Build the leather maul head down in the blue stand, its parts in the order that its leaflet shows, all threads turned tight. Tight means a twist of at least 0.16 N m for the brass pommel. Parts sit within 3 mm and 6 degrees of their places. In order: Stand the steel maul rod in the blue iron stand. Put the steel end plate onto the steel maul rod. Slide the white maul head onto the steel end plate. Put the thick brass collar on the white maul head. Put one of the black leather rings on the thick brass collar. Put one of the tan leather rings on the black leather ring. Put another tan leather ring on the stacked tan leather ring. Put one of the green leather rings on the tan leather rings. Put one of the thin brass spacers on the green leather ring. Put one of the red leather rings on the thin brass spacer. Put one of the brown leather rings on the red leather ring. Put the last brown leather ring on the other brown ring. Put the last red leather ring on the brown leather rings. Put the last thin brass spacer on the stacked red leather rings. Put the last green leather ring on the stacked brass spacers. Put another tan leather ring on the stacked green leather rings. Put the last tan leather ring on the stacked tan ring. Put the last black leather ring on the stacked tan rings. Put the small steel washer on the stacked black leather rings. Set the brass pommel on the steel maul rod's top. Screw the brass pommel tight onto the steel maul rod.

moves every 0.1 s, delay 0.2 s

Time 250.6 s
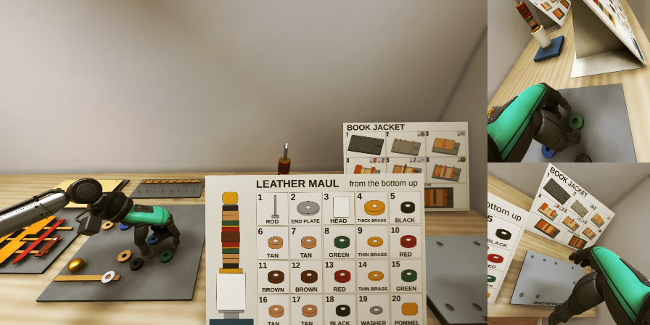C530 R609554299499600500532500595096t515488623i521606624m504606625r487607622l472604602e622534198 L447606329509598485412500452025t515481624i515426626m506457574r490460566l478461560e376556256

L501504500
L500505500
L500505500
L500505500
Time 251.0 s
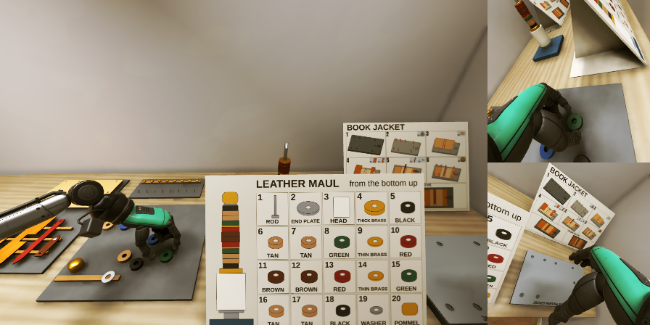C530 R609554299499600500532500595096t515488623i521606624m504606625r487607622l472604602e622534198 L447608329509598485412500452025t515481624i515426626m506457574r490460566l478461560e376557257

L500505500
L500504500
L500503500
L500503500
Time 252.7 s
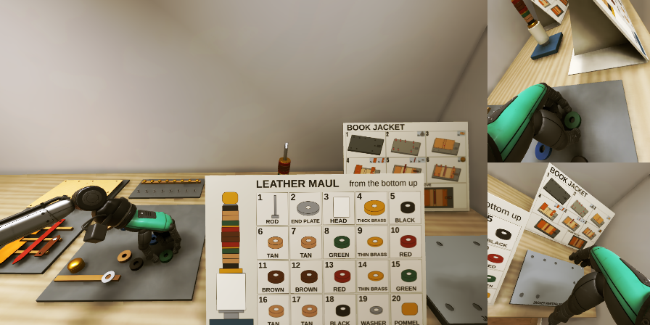C530 R609554299499600500532500595096t515488623i521606624m504606625r487607622l472604602e622534198 L447611329509598485412500452019t515477624i515430626m506457574r490460566l478461560e376558257

L500500500t500494499i501507498m500500498r500500498l501500498
Lt500492498i501509497m500500497r500500497
L500498500i501508498m500500497l501499497
L500493500t501490498i501508498m500500497r500500497
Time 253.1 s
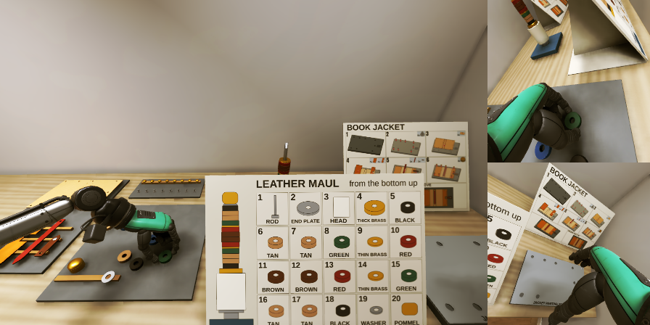C530 R609554299499600500532500595096t515488623i521606624m504606625r487607622l472604602e622534198 L447611329509598485412500452017t515477624i515433625m507457573r490460565l479461559e376558256

L500486500m500500497r500500497l501500497
L500478500500497500500m500500497l500500498
L502470501500494500500m500500497r500500497l500500498
L508462505500490500500
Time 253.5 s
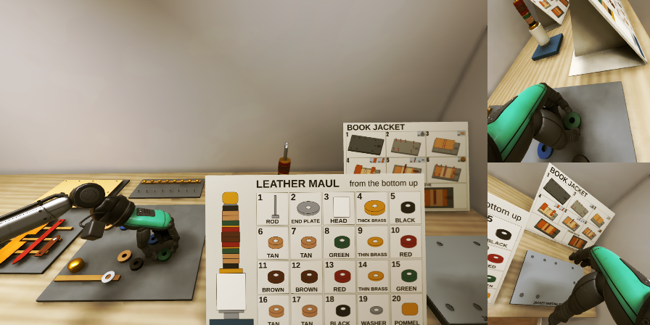C530 R609554299499600500532500595096t515488623i521606624m504606625r487607622l472604602e622534198 L447607329509598485412500452016t515476624i515433625m507457569r491460561l479461555e376556256

L516457510500487500500t500491498m500500497r500499497l500499498
L525458515500487500500
L533462520500488500500m500500497r499499498l500499498
L538466523500490500500
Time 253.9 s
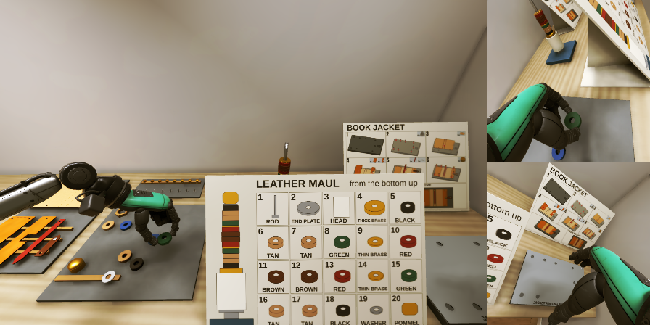C530 R609554299500600500533500595096t515488623i521606624m504606625r487607622l472604602e622534198 L452591332511598486421500439016t515476624i515433625m507456566r491459558l479460553e377555260

L540468524500491500500
L540469524500491500500m500499499r500499499l500499499e530497540
L540470524501491500500e532492538
L541471524501490500500
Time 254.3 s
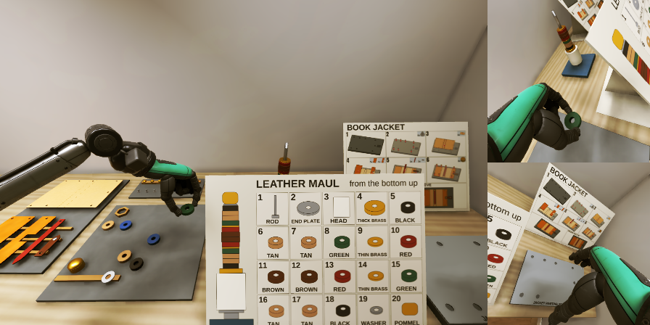C530 R609554299500600500533500595096t515488623i521606624m504606625r487607622l472604602e622534198 L466578340513598487430500429016t515476624i515433625m507457564r490459557l478459552e385557273

L541471524501490500500
L541471525501491500500
L541472525501492500500
L541472525501493500500
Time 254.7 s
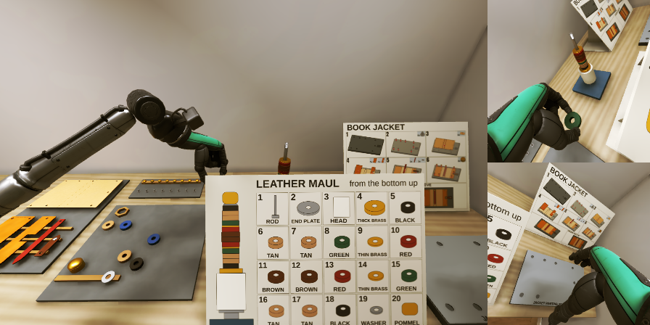C530 R609554299500600500533500595096t515488623i521606624m504606625r487607622l472604602e622534198 L485564352514598490442500419017t515476624i515433625m507456563r490458556l478458551e405551292

L541472524500492500500
L541473525501491500500
L541476525501490500500
L540482524501490500500e549474507
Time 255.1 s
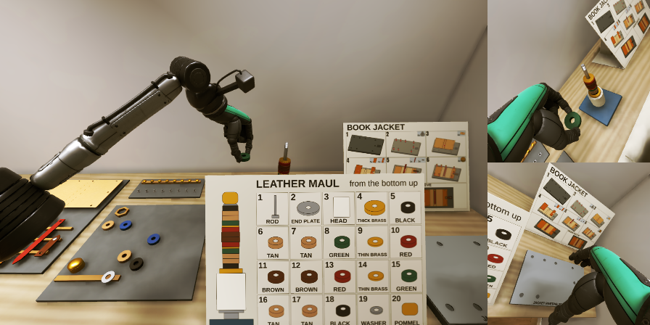C530 R609554299500600500533500595096t515488623i521606624m504606625r487607622l472604602e622534198 L503552362515598490451499413017t515476624i515433625m507456563r490458556l478458551e425542301

L537490522501492500500e545478502
L529500518501495500500
L519507513
L508507507
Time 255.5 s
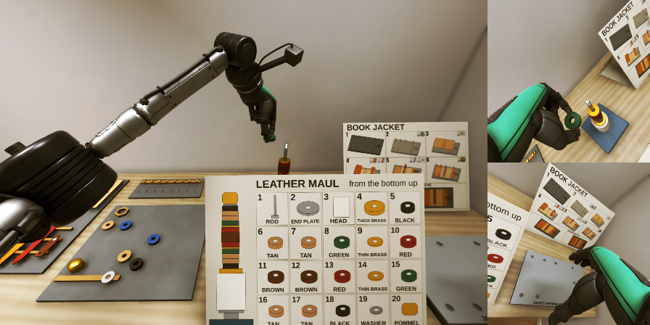C530 R609554299500600500532500595096t515488623i521606624m504606625r487607622l472604602e622534198 L518545371515599492462499408017t515476624i515433625m507456563r490458556l478458551e441534302

hold
hold
hold
L501500500
